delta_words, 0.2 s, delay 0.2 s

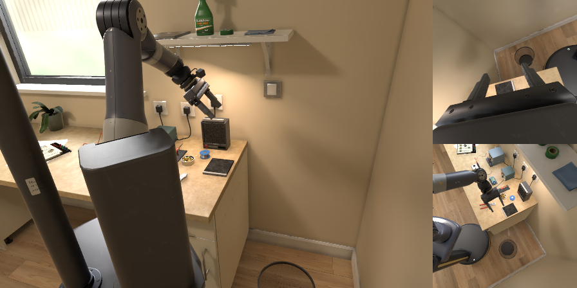R -30 357 998, 63 77 -6, -32 18 -93, 73. Camera 1466, -3 45 89, 100 7 0

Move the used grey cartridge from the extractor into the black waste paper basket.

R left 16 down 44 away 103 tipaway 9 ccw 4 tipleft 10 close 45
